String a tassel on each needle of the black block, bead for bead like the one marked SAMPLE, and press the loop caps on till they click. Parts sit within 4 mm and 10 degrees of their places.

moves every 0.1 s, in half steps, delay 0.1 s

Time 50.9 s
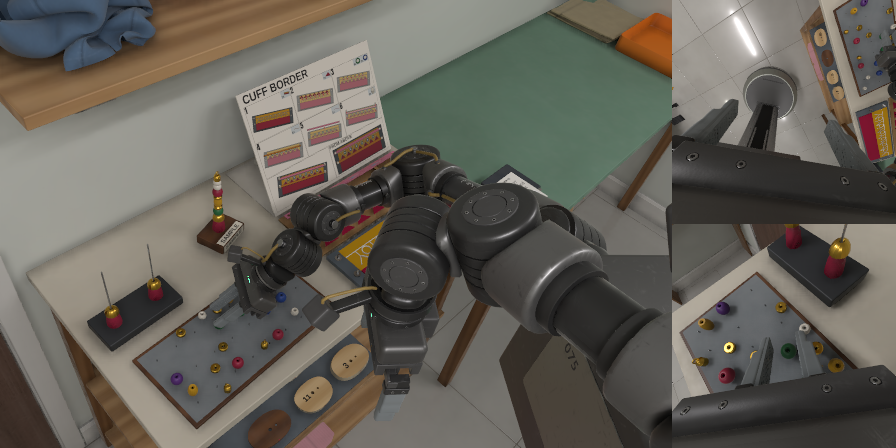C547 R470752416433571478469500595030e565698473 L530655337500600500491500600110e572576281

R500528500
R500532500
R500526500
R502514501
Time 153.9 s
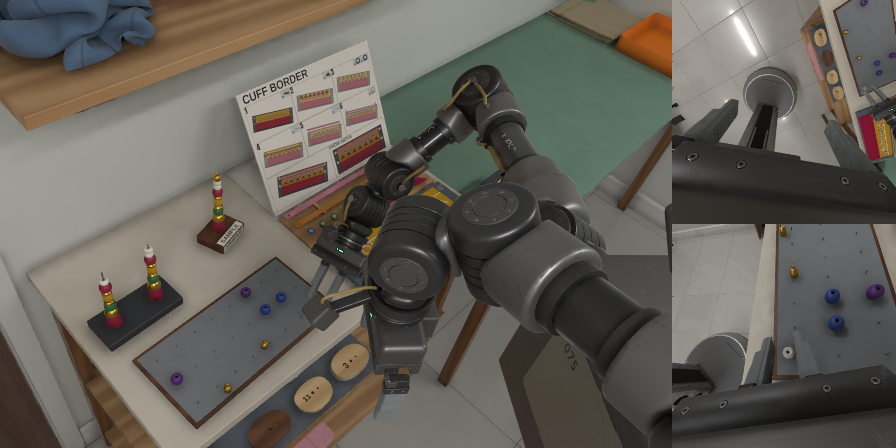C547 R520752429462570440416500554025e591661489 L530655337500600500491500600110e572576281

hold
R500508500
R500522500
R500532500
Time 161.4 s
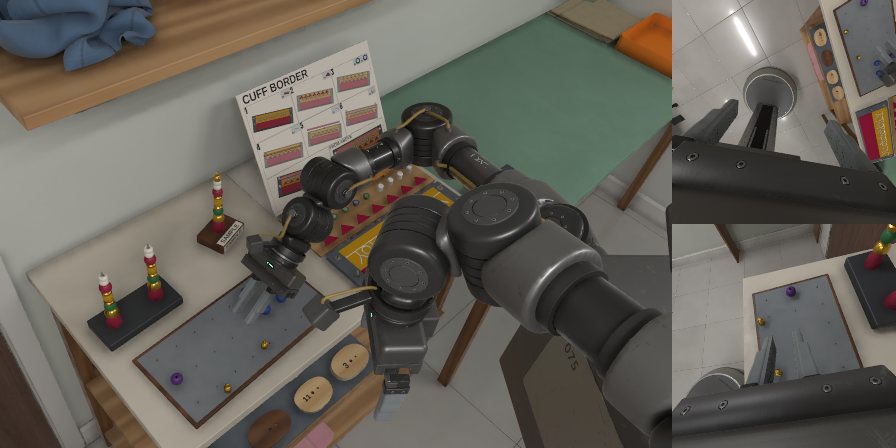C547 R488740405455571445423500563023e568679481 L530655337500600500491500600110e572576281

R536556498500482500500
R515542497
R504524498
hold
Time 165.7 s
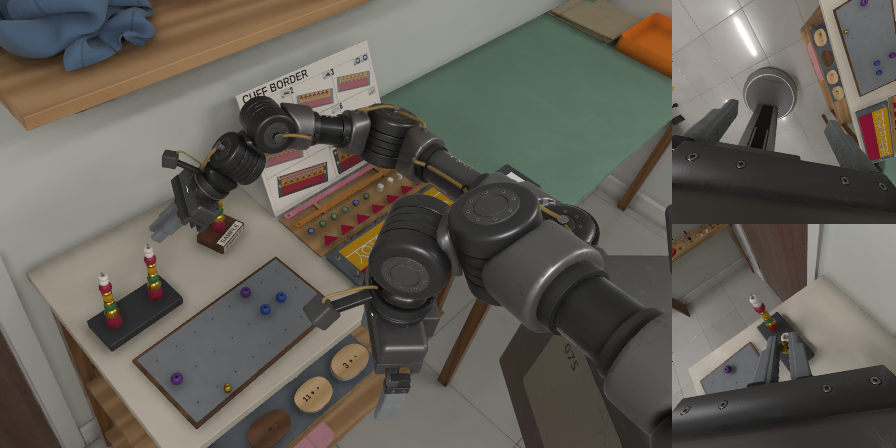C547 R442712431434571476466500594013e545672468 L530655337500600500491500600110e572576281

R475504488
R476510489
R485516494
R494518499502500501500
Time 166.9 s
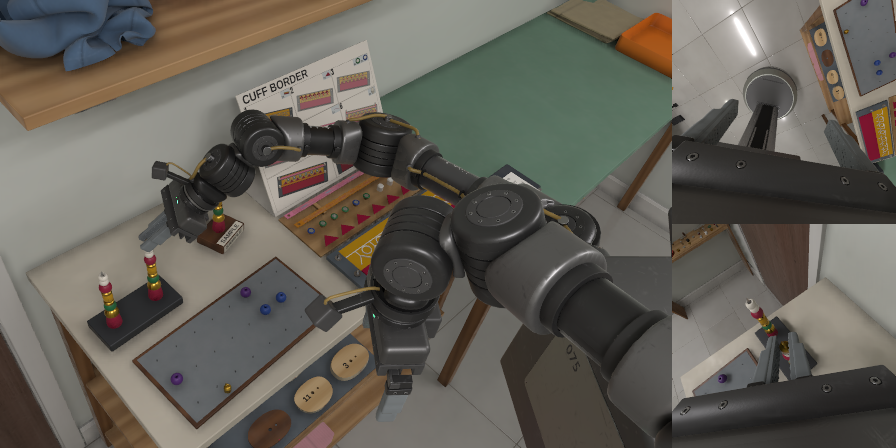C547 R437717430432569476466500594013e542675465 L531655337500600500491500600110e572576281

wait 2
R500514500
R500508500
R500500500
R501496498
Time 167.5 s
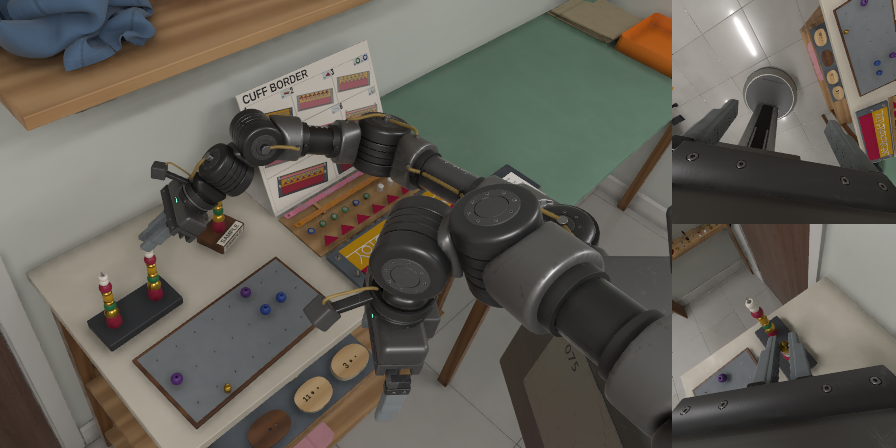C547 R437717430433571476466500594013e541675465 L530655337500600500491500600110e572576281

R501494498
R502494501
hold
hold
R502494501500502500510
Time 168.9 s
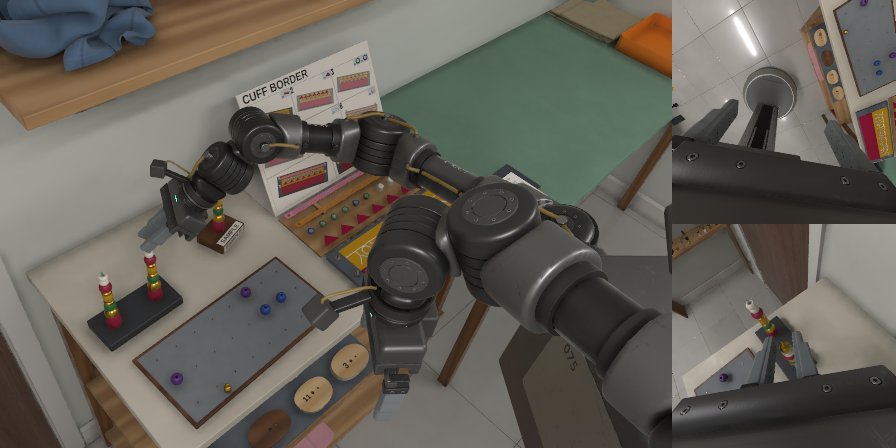C547 R437716430433570476466500594022e541674465 L530655337500600500491500600110e572576281

hold
R516496504
R535492511
R559484518500498500500
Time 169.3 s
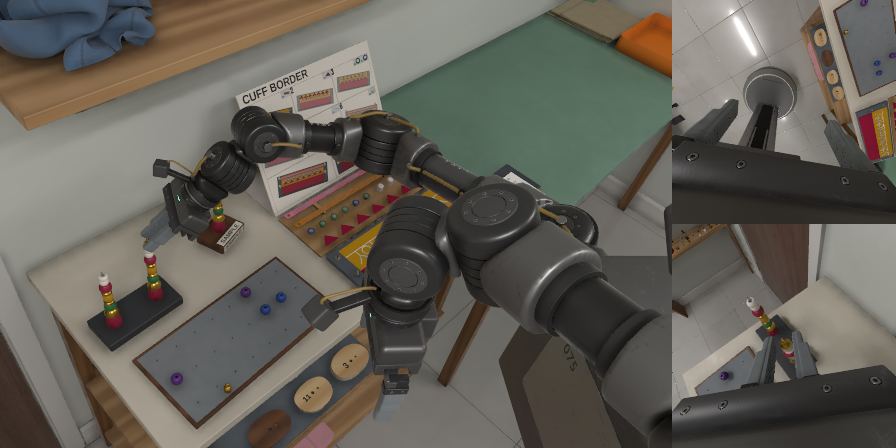C547 R440716431433571476467500594022e544674468 L530655337500600500491500600110e572576281

R578474524500494500500
R591464522500486500500
R595462515500480500500
R595458511498476499500
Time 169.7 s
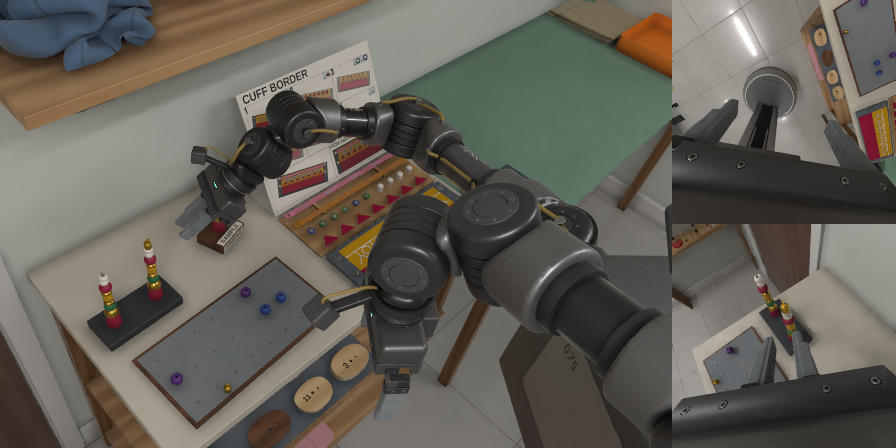C547 R459709435435570471459499591022e559670478 L530655337500600500491500600110e572576281

R593458507499474497500
R592464500501470498500
R589476489500466500500
R570498471498464499500
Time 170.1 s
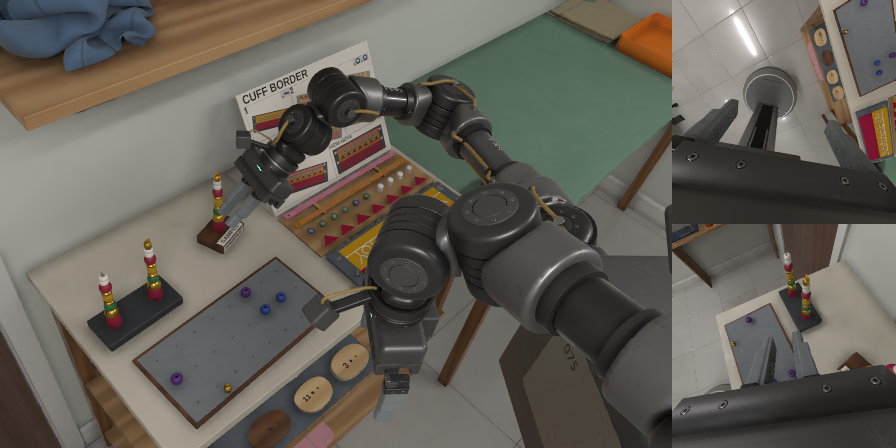C547 R478702435443571459441499581022e574663485 L530655337500600500491500600110e572576281

R547522451498462499500
R519546435498460499500e476510493
R500560424498460499500e453524482
R492564422500462500500
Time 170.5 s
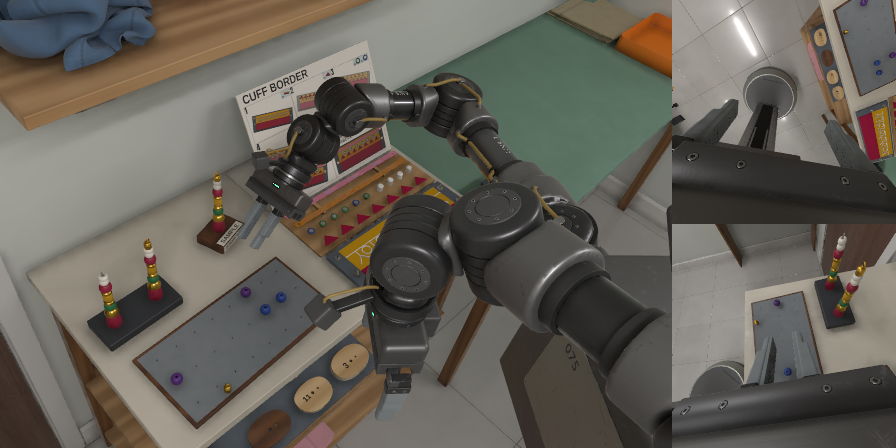C547 R484710422457571443420500560022e571665484 L530655337500600500491500600110e572576281

R495568421500464500500
R496566422500464500500
R495564424500464500500
R495564424500464500500
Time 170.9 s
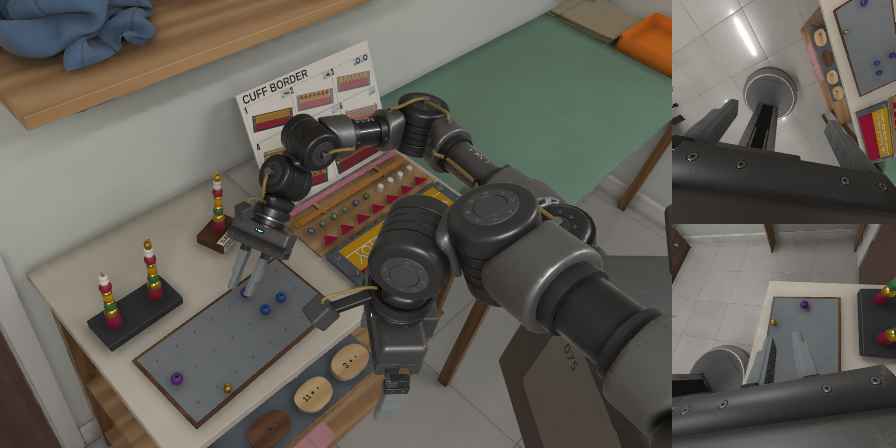C547 R483725405474571434407500536022e557674477 L530655337500600500491500600110e572576281

R495564424500464500500
R494566423500462500500
R494564425500464500500
R494564430502466501500
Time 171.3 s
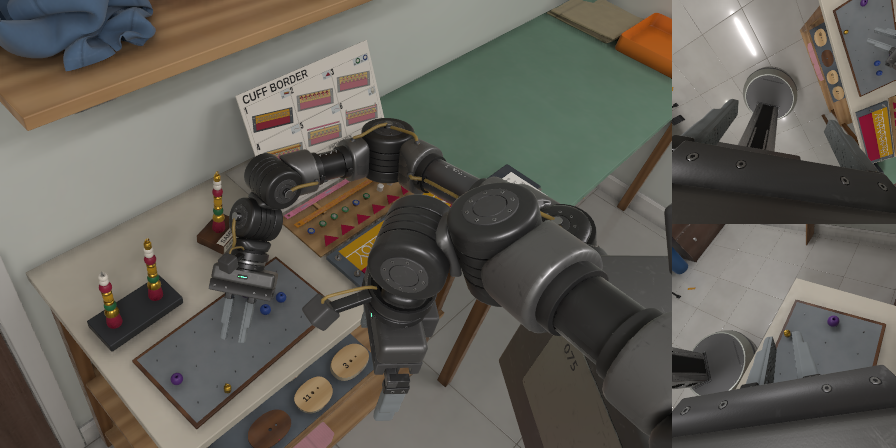C547 R481739389494570429400500509022e542682464 L530655337500600500491500600110e572576281

R495564440502472501500
R497554461500482500500
R500542484
R501522498
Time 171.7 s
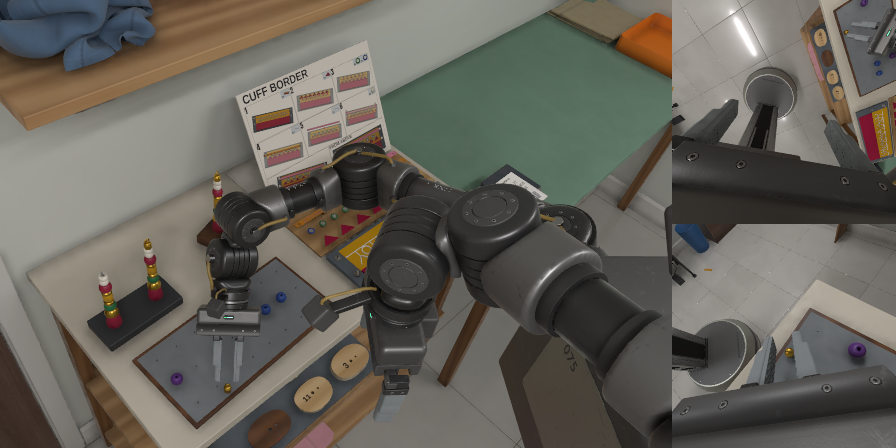C547 R480751380504570429400500495022e534686453 L530655337500600500491500600110e572576281

hold
hold
R500500500
R499502497
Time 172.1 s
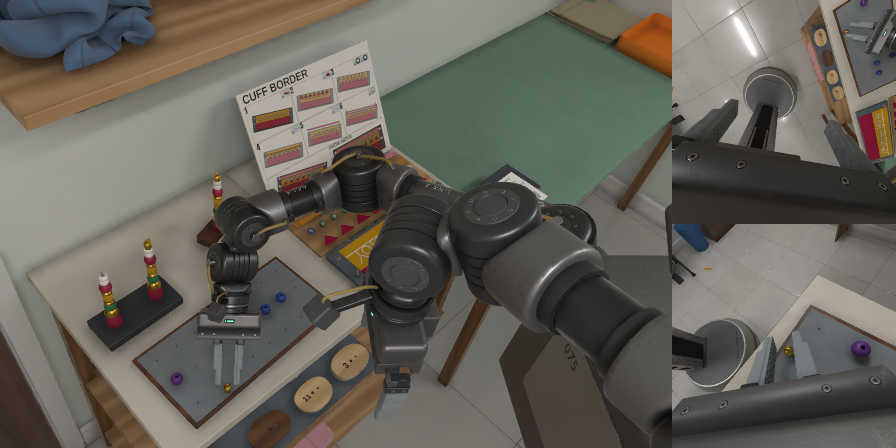C547 R481752380504570429400500495022e534687453 L530655337500600500491500600110e572576281

R498514499
R500524500
R500528500
R500522500
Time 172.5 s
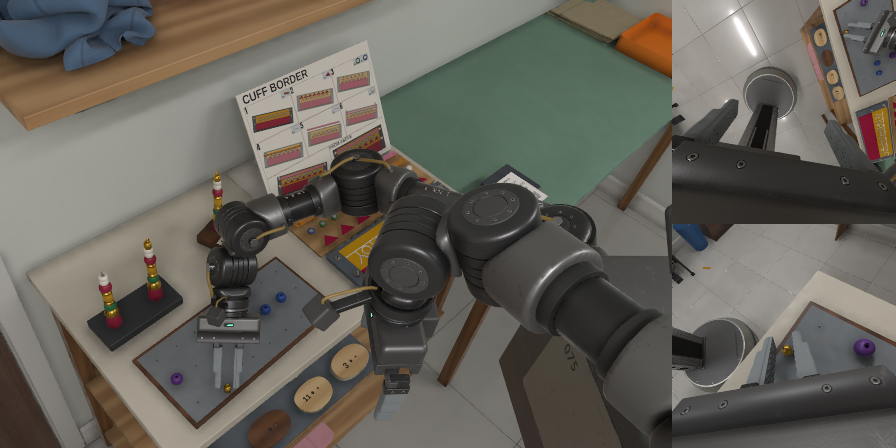C547 R480756380504571429400500495022e533689452 L530655337500600500491500600110e572576281

R500512500
hold
hold
R501500503500500500478
hold
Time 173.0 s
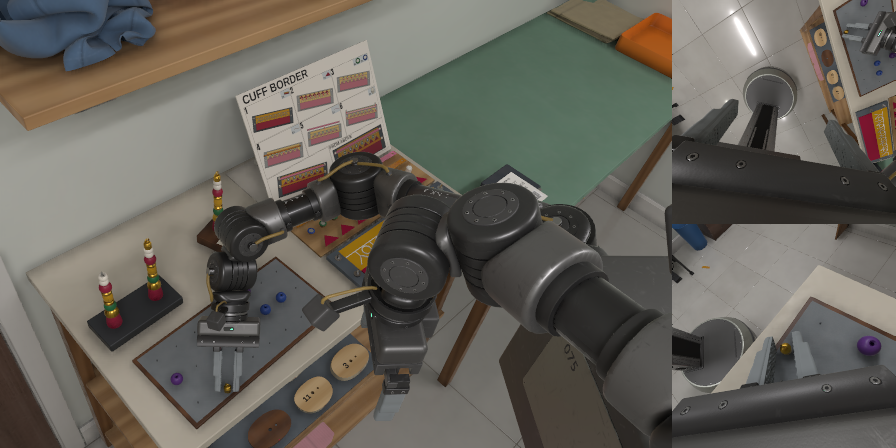C547 R480758380504570429400500495022e534689452 L530655337500600500491500600110e572576281

R500500500
hold
hold
hold
R500484500
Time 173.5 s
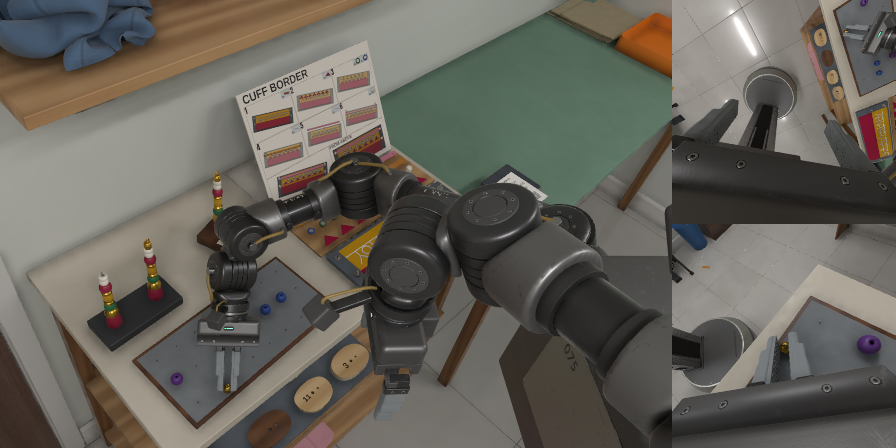C547 R480758380504570429400500495013e534689452 L530655337500600500491500600110e572576281

R500464500
R493442505502508501500
R484432507500518500500
R476444514500526500500
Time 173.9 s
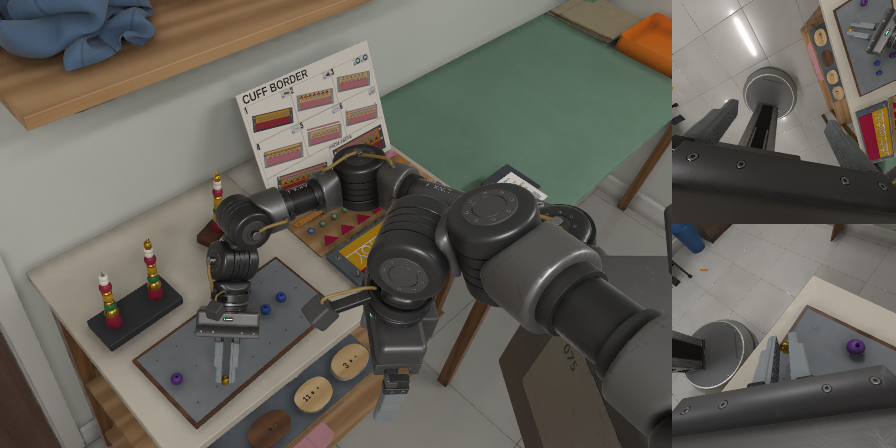C547 R479747381499571429400500502013e535685456 L530655337500600500491500600110e572576281

R469466517500532500500
R464476519500538500500
R465478517500538500500
R465476517499538502500
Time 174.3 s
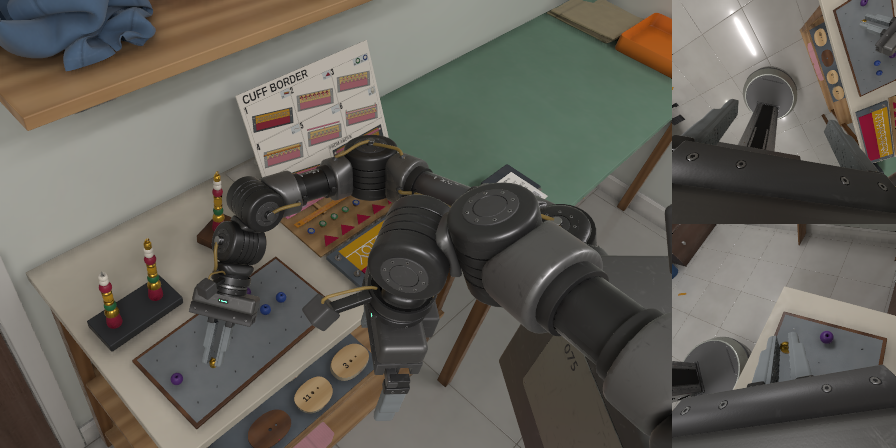C547 R471740385481571432404500528013e540685461 L530655337500600500491500600110e572576281

R465476517499538502500
R466476520500538500500
R466476520500538500500
R466476520500538500500
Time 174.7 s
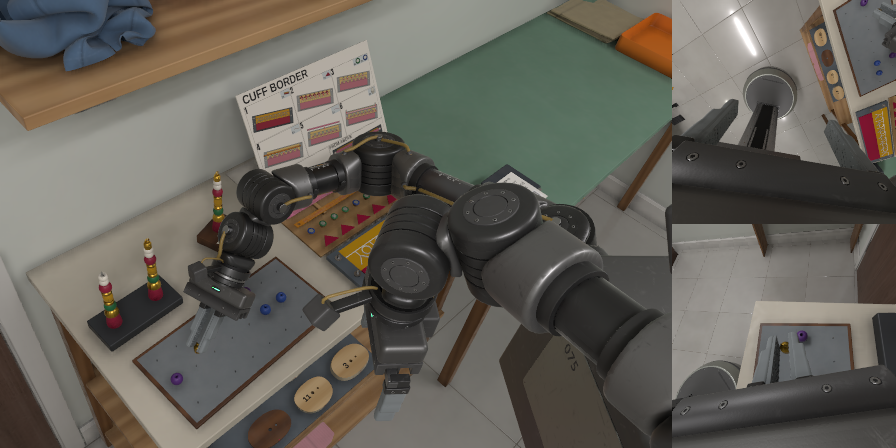C547 R464735389462571440416500554013e543684463 L530655337500600500491500600110e572576281

R466476520500538500500
R466476520500538500500
R467476521500538500500
R466476520502538501500
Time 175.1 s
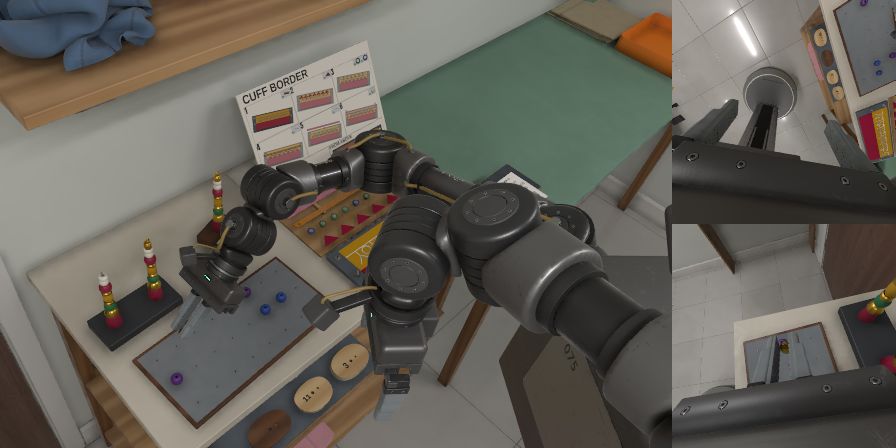C547 R457730394447571453434501575013e542684463 L530655337500600500491500600110e572576281

R466476520502538501500
R466476520500538500500
R466476520500538500500
R467476521502538501500
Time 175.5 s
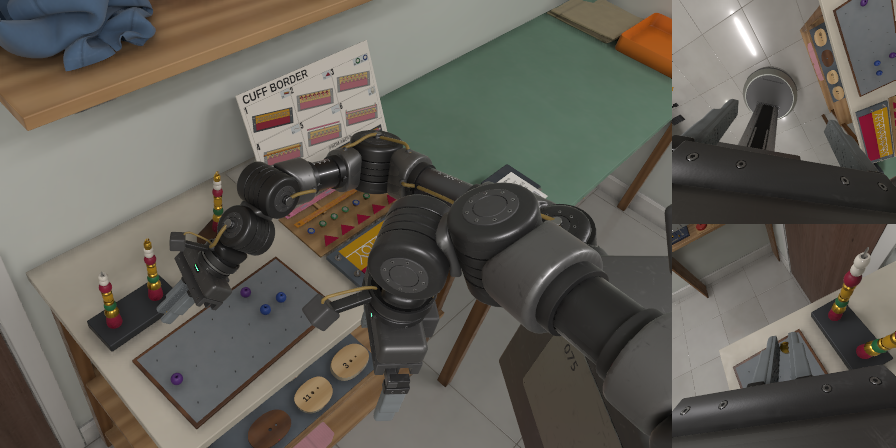C547 R449725398436571470458501591013e539682461 L530655337500600500491500600110e572576281

R468476519502538501500
R468476519500536500500
R466476520500538500500
R467476521501538498500
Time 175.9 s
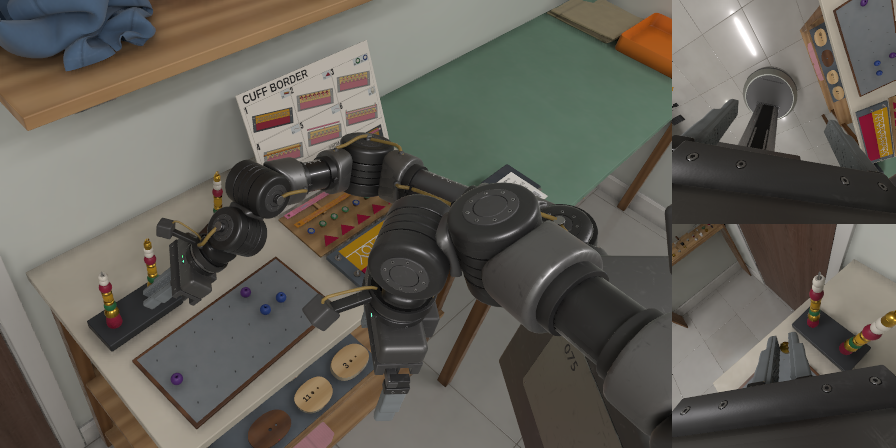C547 R442720403430570489485501599013e533680455 L530655337500600500491500600110e572576281

R468478519501538498500
R468476519502538501500
R466476520502538501500
R460478521501536498500
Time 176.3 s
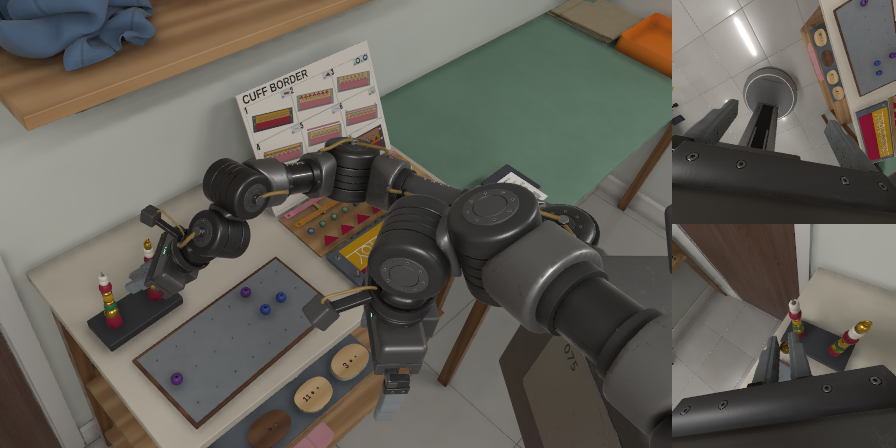C547 R435715407430571509513500599013e525676446 L530655337500600500491500600110e572576281

R457478523500532500500
R460484518502520501500
R465490512
R480496507500502500500
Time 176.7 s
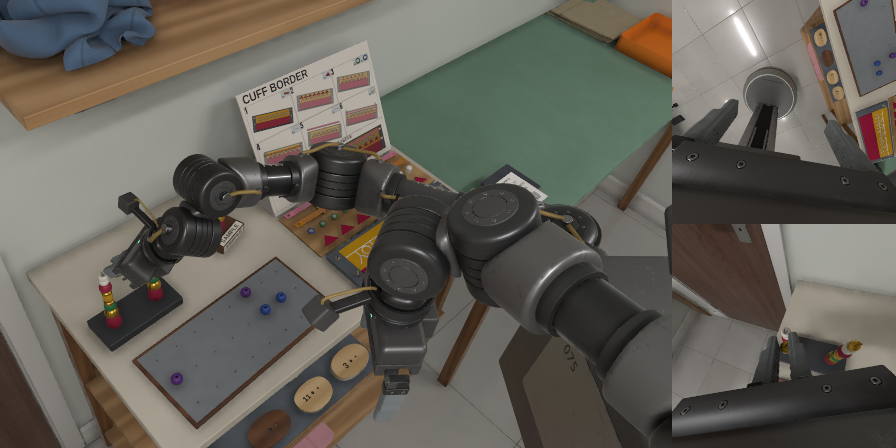C547 R426711411432571520528500596013e520672438 L530655337500600500491500600110e572576281

R494498503
hold
hold
R487502502
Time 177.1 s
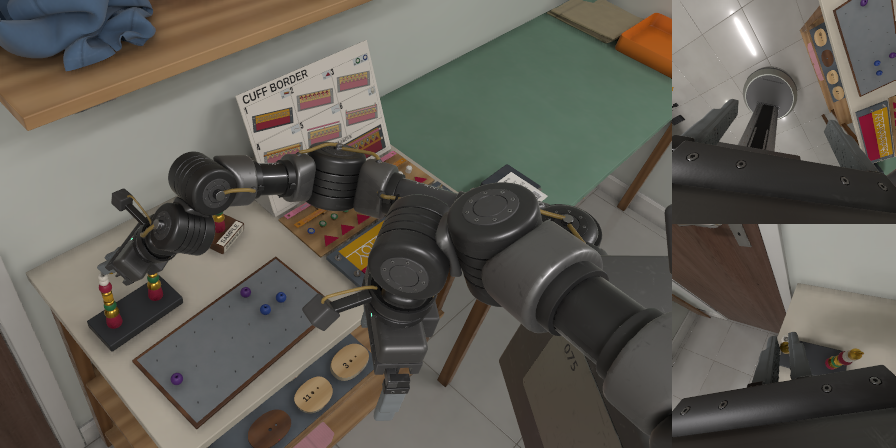C547 R425711412432571520529500596013e519672437 L530655337500600500491500600110e572576281

R475504507
R474510506
R484516504
R493520500
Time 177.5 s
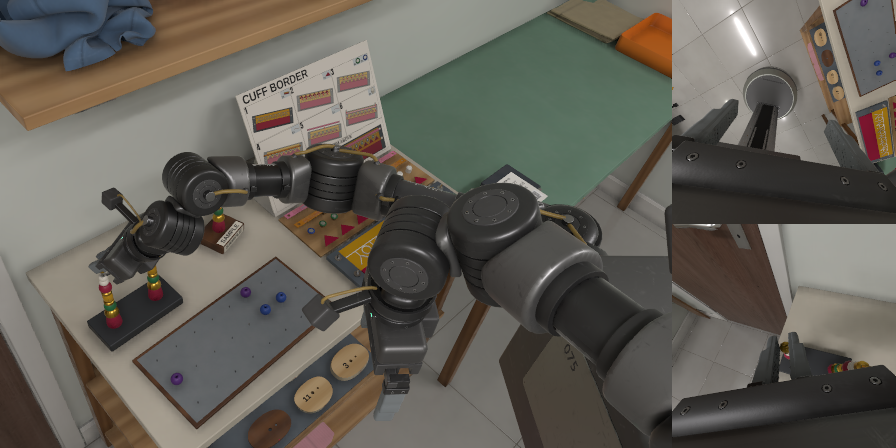C547 R420713413433571520529500596013e518672435 L530655337500600500491500600110e572576281

R500518500
R501514498
R500514500
R500518500
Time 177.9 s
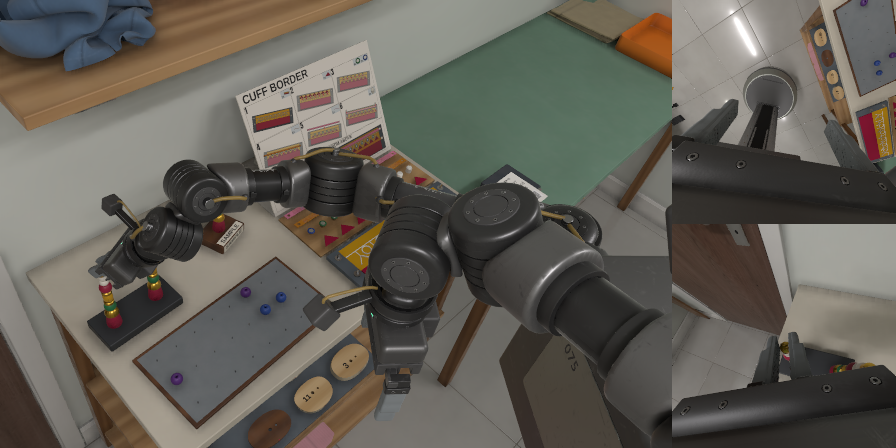C547 R420716413432570520529500596013e519673435 L531655337500600500491500600110e572576281

R500522500
hold
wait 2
R498514499
R498508499
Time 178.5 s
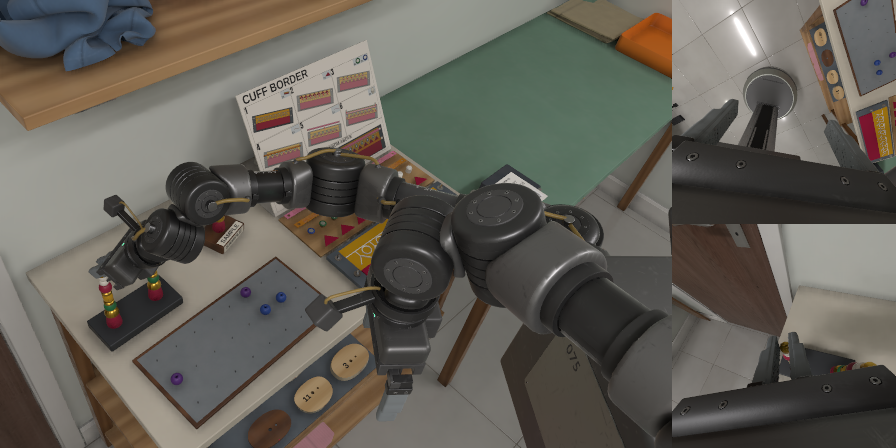C547 R421716413431570520529500596013e519674436 L531655337500600500491500600110e572576281

R498500499
R500496500
R500494500
hold
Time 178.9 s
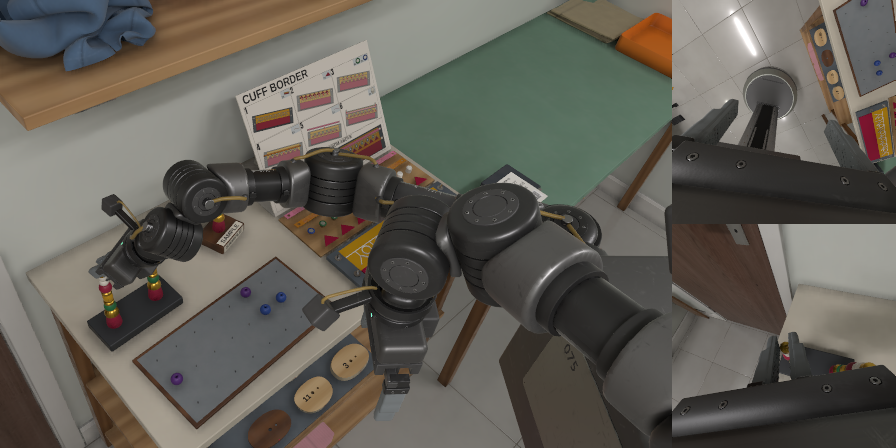C547 R420716413432571520528500596013e519673435 L530655337500600500491500600110e572576281

hold
R500494500501500503510
R500494500501500503509
hold
hold
